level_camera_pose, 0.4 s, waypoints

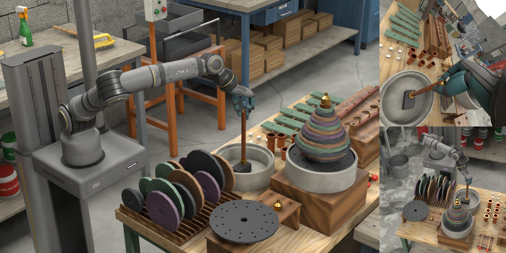R 143 852 1681, 0 100 0, 99 0 15, 5, tips 15 27 104, 13 51 105, 6 38 59. Base. Camera 1089, -2 47 88, 100 4 0
R536713670500600500599500515005t500500500i500500500m500500500 B500500500

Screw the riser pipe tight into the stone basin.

R536713670500600500599500515008t490499500i508502500 B500499500
